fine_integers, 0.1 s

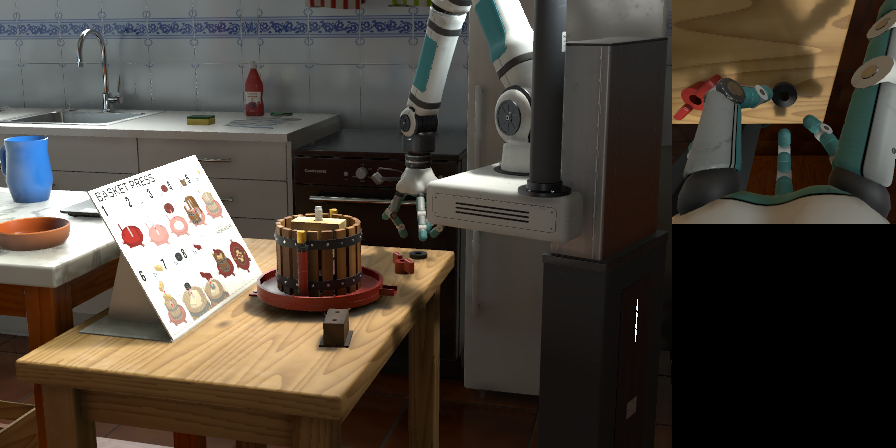R 414 -136 64, 0 0 -100, -55 -83 0, 53, tips 0 -35 147, 113 -37 129, 20 28 147, -20 29 147, -113 -36 129. Base. Camera -782 1650 578, 61 -76 -23, -78 -62 -2
41361,-13570,6429,-30083,9033,-33,5337,0,-3471,14675,11267,-3684,12929,2011,2795,14662,-2016,2850,14662,-11296,-3624,12899,0,0,0

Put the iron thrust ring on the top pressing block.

41288,-13520,5570,-30083,9034,-46,5393,0,-3550,14623,11280,-3696,12919,2006,2805,14669,-2022,2872,14670,-11245,-3684,12944,2,3,0
